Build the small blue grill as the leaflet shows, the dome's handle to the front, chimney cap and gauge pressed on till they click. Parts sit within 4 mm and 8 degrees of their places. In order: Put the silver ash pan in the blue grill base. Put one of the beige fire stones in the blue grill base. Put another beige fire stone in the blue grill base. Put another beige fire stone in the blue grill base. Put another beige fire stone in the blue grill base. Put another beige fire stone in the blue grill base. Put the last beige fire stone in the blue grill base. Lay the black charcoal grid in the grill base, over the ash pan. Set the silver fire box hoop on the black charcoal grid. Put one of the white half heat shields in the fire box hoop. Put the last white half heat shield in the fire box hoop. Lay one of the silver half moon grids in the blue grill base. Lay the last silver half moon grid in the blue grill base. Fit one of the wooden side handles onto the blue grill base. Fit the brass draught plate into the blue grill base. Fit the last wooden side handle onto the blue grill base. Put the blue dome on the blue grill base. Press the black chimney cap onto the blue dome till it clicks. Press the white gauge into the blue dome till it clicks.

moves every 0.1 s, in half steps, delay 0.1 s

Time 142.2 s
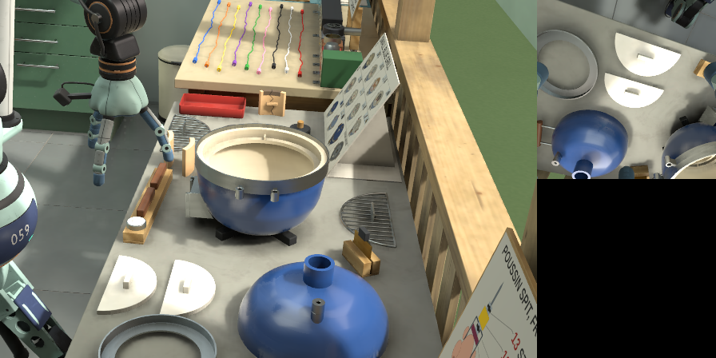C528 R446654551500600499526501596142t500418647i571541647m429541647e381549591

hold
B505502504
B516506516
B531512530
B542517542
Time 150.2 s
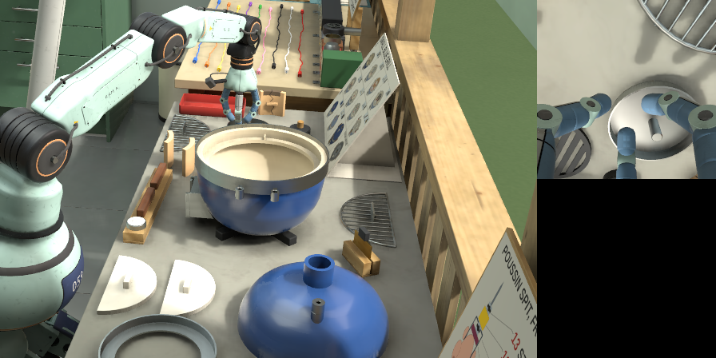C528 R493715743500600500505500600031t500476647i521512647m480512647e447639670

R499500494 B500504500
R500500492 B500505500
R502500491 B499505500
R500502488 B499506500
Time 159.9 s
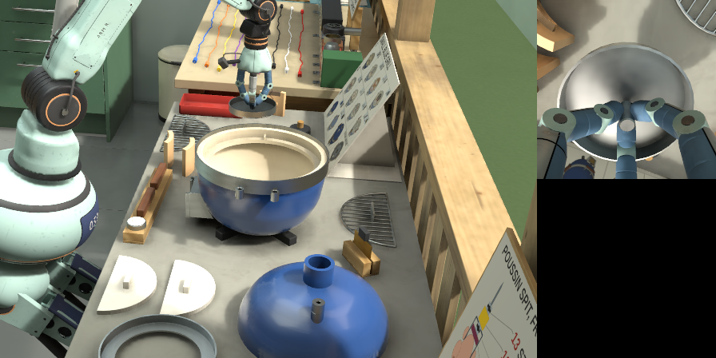C528 R502695728500600501506499600006t500489645i510506646m490505645e437595682

R506446405498498500500
R507448407
R507448407
R509450407
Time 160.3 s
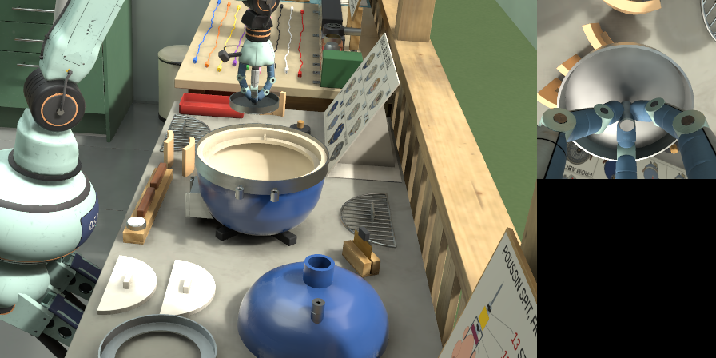C528 R503683707500600501505499600006t500489645i510506646m490505645e429589672

R508454403
R508472401i465476463m534482469
R509488397
R508498395
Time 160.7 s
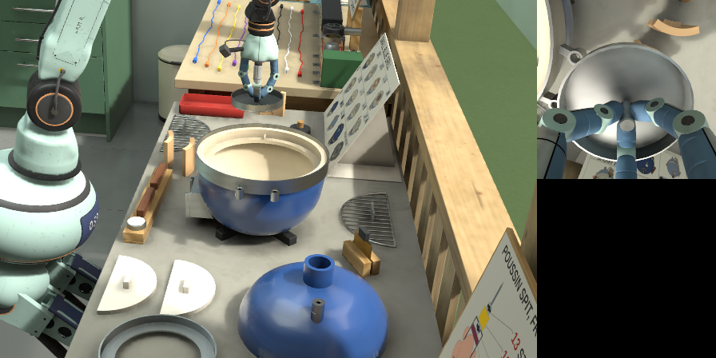C528 R504674686500600501505499600006t500489645i510506646m490505645e423586666

R508498395
R508500395
R510500394498500498500
R510500392
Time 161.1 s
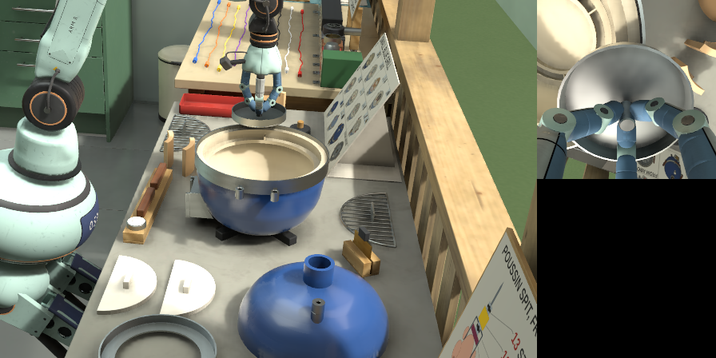C528 R506674662500600501505499600006t500489645i510506646m491505645e422586662

R508504395
R508526401
R508552413
R507578440
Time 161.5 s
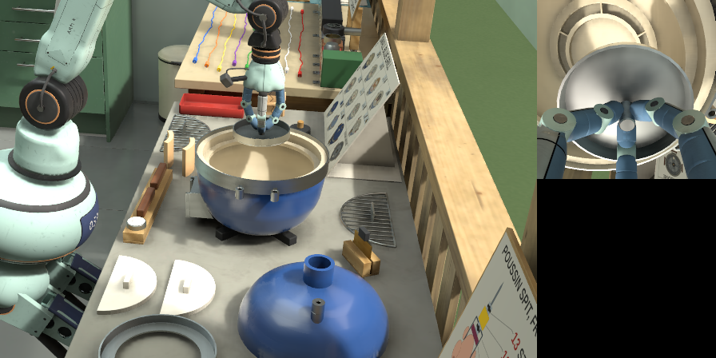C528 R507676640500600501505499600006t500489645i510506646m491505645e426587658

R504594467
R502600487
R502596498
R500580502
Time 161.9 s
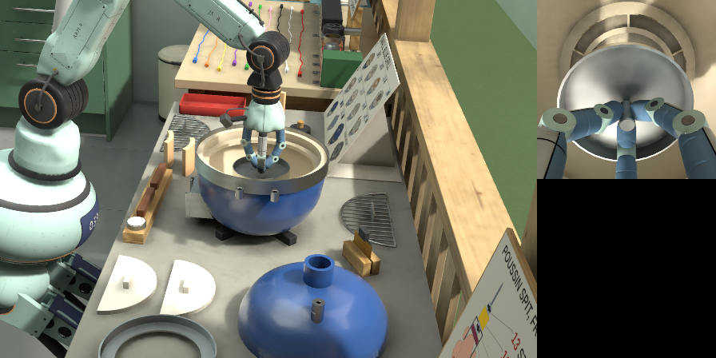C528 R508695630500600501505499600006t500489645i510506646m491505645e434592654

R500556500
R500526500
hold
hold
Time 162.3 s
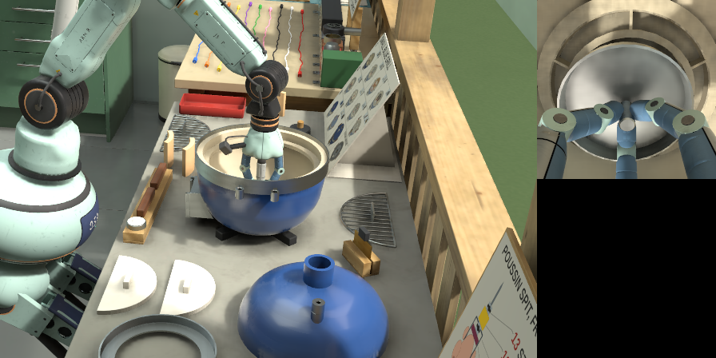C528 R508708630500600500505500600006t500489645i510506646m491505645e440595652

R501506504501500504500
R501516508501500508500i464476462m533482470
R501522506
R498520502
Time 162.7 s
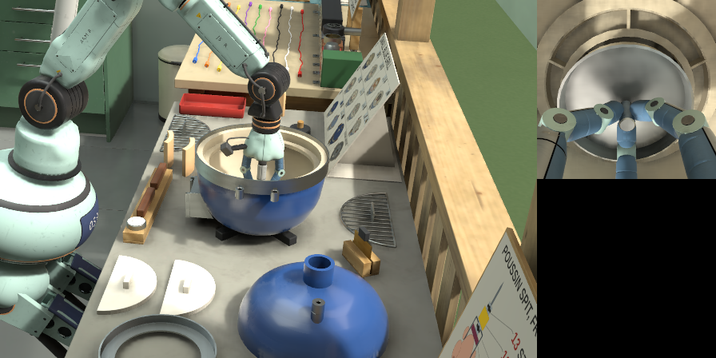C528 R508710631497600501505500600006t500489645i510506646m491505645e442596652

R498518500
R500518500
hold
hold
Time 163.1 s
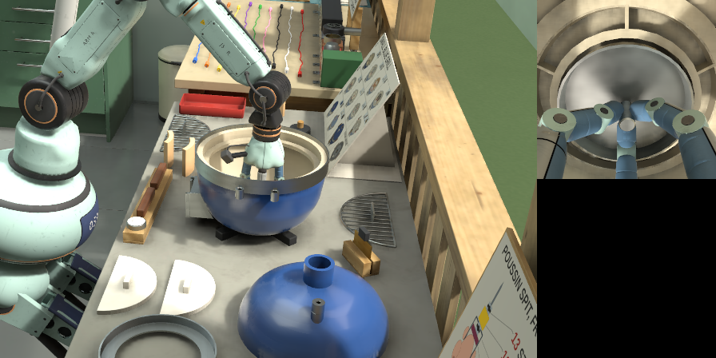C528 R508715631497600501505499600006t500489645i510506646m491505645e444598652

R500502500
hold
R500498500
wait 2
Ri465475461
R500500500t500525483i468479469m530485476
Rt500511494i485489490m514493492
Rt500499500i500501500m499500500
Rt500497500i502501500m498501500
Rt500496500i504502500m496502500
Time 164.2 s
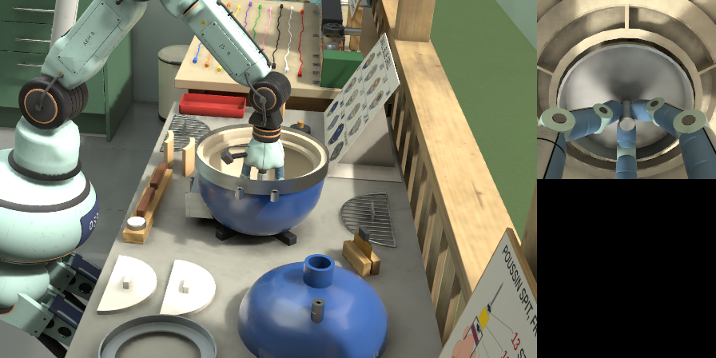C528 R508715631497600501505499600008t500487645i511506646m490506645e444598652

Rt500491500i508505499m492505500
Rt500491501i509505500m491505501
Rt500494501i506503500m494504501
Ri503501501
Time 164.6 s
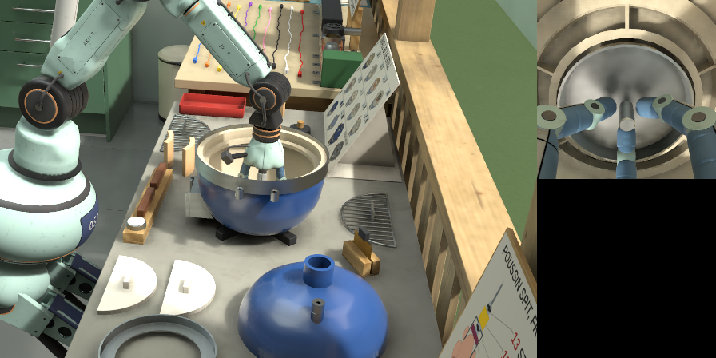C528 R508715631497600501505499600024t500479646i517510646m483510645e444598652

R500484500
R500464500
R498442500
R499426504500502500500
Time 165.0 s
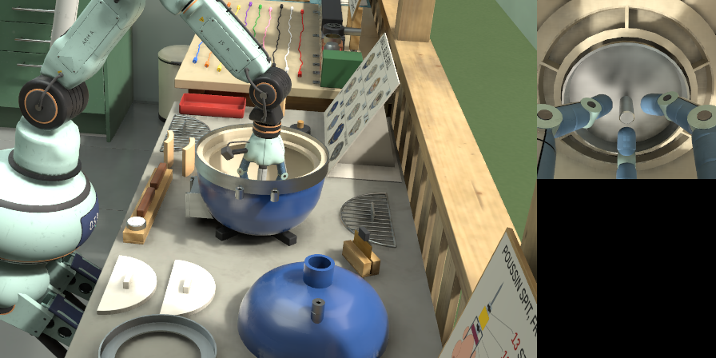C528 R508711631497600501505499600030t500477646i520512647m481511646e442597652

R493412518500508500500
R484408536500518500500
R479412553500526500500
R475418564500530502500
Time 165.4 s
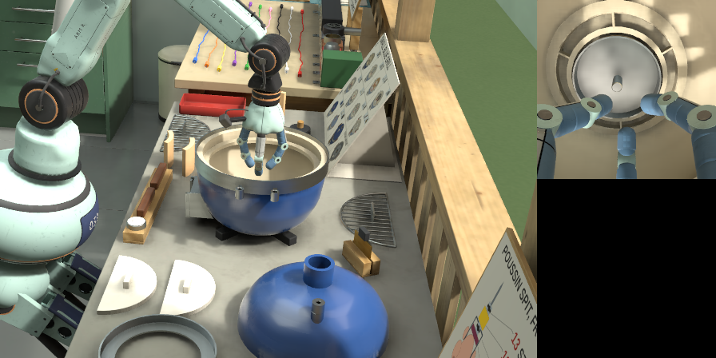C528 R507693635497600501512500599030t500477646i520512647m481511646e433590656

R472442568500534502500
R469460573500538500500
R469478575500538500500
R470492577500538502500
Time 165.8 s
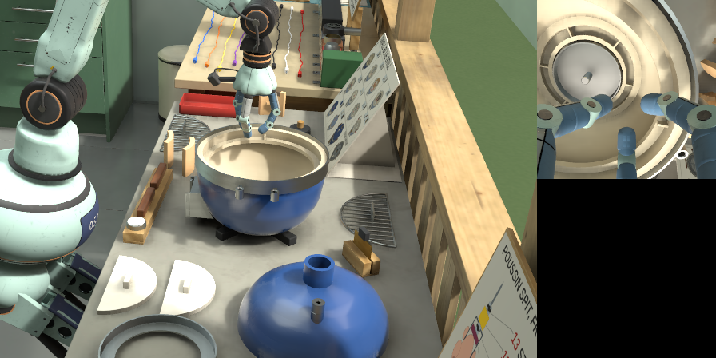C528 R501679650498600500536500593030t500477646i520512647m481511646e421585661

R469500575500536502500
R469500575500536500500
R469502575502538500500
R471504573502538500500
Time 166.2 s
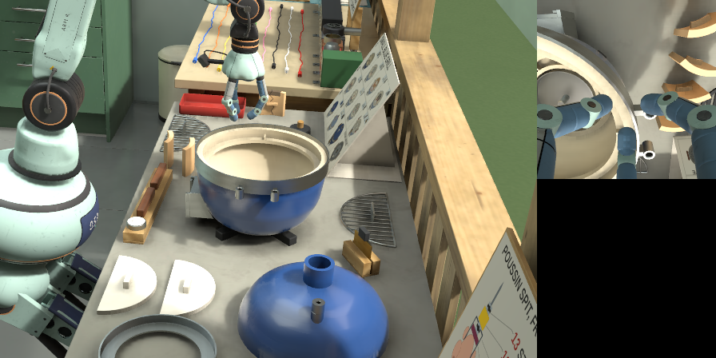C528 R494678667499600500561501579030t500477646i520512647m481511646e414583663

R471516575500538500500
R470534577500538500500
R471554573502536500500
R474570568502534500500
